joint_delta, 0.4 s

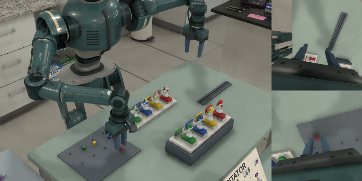R joints 75 35 -80 82 -102 89 34, 531 -192 36, 0 0 -100, 20 -98 0, 25. L joints 125 81 -111 124 -78 98 -36, 340 344 187, 0 -1 -100, 98 19 0, 60. Torso joints 421. Base. Camera 1382 -754 946, -67 50 -55, 59 81 1

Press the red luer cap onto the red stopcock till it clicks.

R488498495493492485497490 B500500500
